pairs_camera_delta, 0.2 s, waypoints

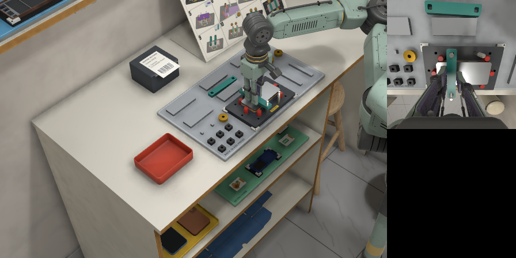R 187 -104 1672, 5 68 73, 70 -55 46, 19. Base. Camera 2080, -5 -68 -73

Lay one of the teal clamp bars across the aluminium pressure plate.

position x=+0 y=+2 z=+2 rotation rx=-0.1 ry=-0.1 rz=+0.1 grip=+10 | base forward=+0 left=+0 turn_left=+0.0
